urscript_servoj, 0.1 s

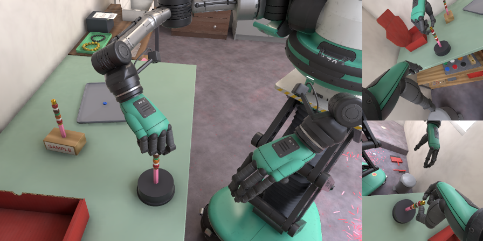R joints 88 44 -83 74 119 -75 -70, 544 -163 154, 0 0 -100, -8 100 0, 8, tips 17 30 106, 18 64 108, 6 43 74, -10 40 66, -22 39 59. L joints 60 46 -61 127 47 -76 41, 437 52 147, 1 -1 -100, -86 51 -1, 96, tips 15 12 123, 21 -106 124, 4 -106 125, -13 -107 122, -28 -104 102. Torso joints 263. Camera 829 191 617, -55 -54 -64, -72 69 5
servoj([1.5354, 0.7725, -1.4517, 1.2994, 2.0708, -1.3051, -1.2150]) # right
rq_move(233) # right
set_thumb([0.017, 0.030, 0.106]) # right
set_index([0.018, 0.064, 0.108]) # right
set_middle([0.006, 0.043, 0.074]) # right
set_ring([-0.010, 0.040, 0.066]) # right
set_little([-0.022, 0.039, 0.059]) # right
servoj([1.0448, 0.8045, -1.0611, 2.2130, 0.8152, -1.3346, 0.7162]) # left
rq_move(0) # left
set_thumb([0.015, 0.012, 0.123]) # left
set_index([0.021, -0.106, 0.124]) # left
set_middle([0.004, -0.106, 0.125]) # left
set_ring([-0.013, -0.107, 0.122]) # left
set_little([-0.028, -0.104, 0.102]) # left
set_torso([0.263])

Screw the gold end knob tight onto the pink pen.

rq_move(241) # right
set_thumb([0.017, 0.033, 0.106]) # right
set_index([0.018, 0.061, 0.108]) # right
set_middle([0.006, 0.044, 0.074]) # right
set_little([-0.021, 0.039, 0.059]) # right
